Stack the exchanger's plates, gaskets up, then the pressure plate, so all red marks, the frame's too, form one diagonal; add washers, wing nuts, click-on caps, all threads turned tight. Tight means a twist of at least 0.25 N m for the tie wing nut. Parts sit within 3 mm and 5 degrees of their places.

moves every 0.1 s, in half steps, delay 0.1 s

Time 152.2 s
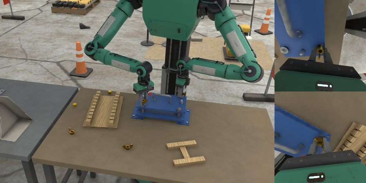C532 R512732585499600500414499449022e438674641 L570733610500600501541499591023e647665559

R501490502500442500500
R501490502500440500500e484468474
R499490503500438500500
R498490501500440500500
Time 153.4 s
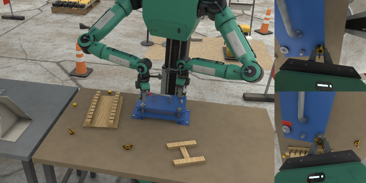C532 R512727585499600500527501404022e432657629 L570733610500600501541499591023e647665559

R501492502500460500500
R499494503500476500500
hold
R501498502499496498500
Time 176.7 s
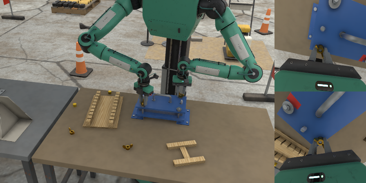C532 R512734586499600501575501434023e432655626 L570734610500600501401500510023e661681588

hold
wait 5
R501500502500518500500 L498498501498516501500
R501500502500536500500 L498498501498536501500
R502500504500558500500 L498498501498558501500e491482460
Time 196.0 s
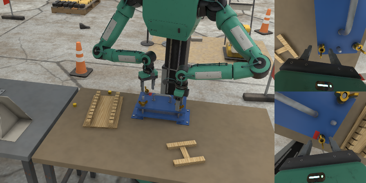C532 R520731621499600500409500458060e445690672 L564730574500600501539499592060e652653553

R507494543500478500500 L524494467498478501500
R515498546498472501500 L519498460500472500500
R527500540498468501500 L506498455500468500500
R536500525500468500500 L489500461500468500500
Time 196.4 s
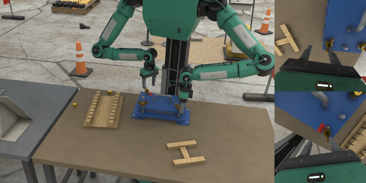C532 R523730629499600499419498442061e443689674 L567730566500600501521499598061e657651554

R542500509502468499500 L474500468500468500500
R534500489502468499500 L464500488500468500500
R522500470500468500500 L462498509498466501500
R505498463499466498500 L471498529498466501500
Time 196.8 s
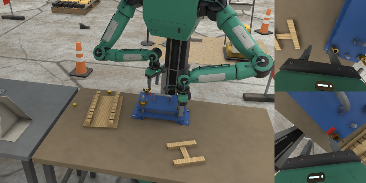C532 R529730629499600500432499427060e447690668 L562730562500600501501499600060e653653553

R484498461499466498500 L483498545498468501500
R465498472500468500500 L503498549500468500500
R450500483498468501500 L522500552501468502500
R444500502498468501500 L541500541500468500500e538498520
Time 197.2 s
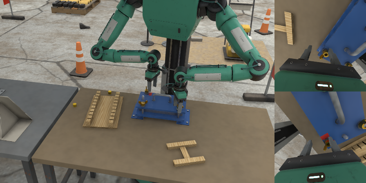C532 R526730622499600501451500413059e444687661 L560730570500600501477499597060e650658555

R443500520500468500500 L553500529500468500500
R455498536500468500500 L556500507500468500500
R472500548500468500500 L553500486500468500500
R493500552500468500500 L539498471500468500500
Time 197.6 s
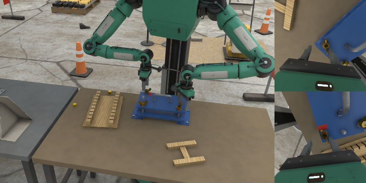C532 R515730627499600500476500403061e431678665 L572730573499600500452499588061e663655561

R512500545500468500500 L520498462502468499500
R528500531500468500500 L499500461500468500500
R537500514501468502500 L480500467499468498500
R536500492500468500500e522504448 L468500484499468498500
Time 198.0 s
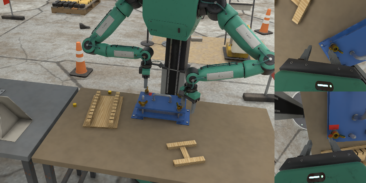C532 R518731633499600500496500400060e430677665 L573730566500600501435499576060e665654562

R529498473500468500500e518496443 L460498503498468501500
R512498459500468500500 L463498524498468501500
R494498454500468500500 L471498542498468501500
R475500456499466498500 L486498555499468503500
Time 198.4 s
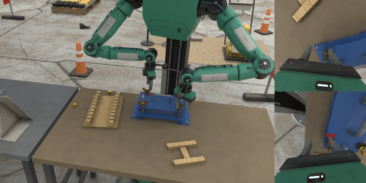C532 R522731628498600500520501402059e434677654 L566730567500600501419500559059e659659562

R459498464499466498500 L504500562501468502500
R447498480497468499500 L523500555500468500500e521508521
R441500501498470501500 L540500543500468500500
R447500520500468500500 L548498524500468500500
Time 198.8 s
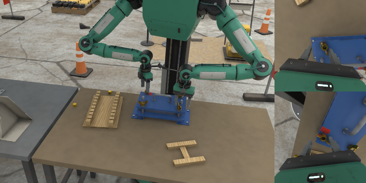C532 R514731621499600500543500410060e428669650 L568730578500600500408500538060e659663566

R460500534500468500500 L550498503502468499500
R481500540498472501500 L541500488502472499500
R495500537499474503500 L528500478500474500500
R506498528501480502500 L513500481500482500500
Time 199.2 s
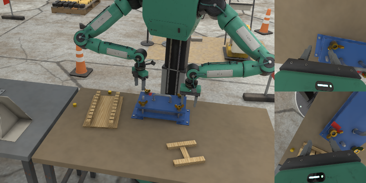C532 R507731627499600499561500421060e420663655 L577731578499600501401499517060e669659570

R508498516502488499500 L507498486499488498500
L503498492
R502500504500498500500
hold
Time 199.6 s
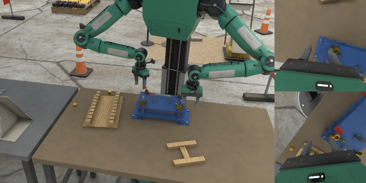C532 R508731630499600500567500426060e420663655 L578731575500600501400500510060e670658570

hold
R505498506 L498500496
R513498509 L495500489
R525500511 L488500479
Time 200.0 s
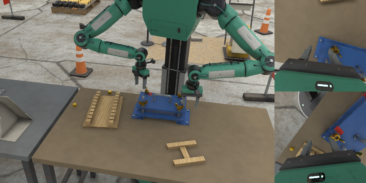C532 R509731630499600500567500426060e420663655 L578731575500600501400500510060e670658570

R536500507 L477498473
R541500494 L464498479
R541500479 L455498492
R525498464 L457500511
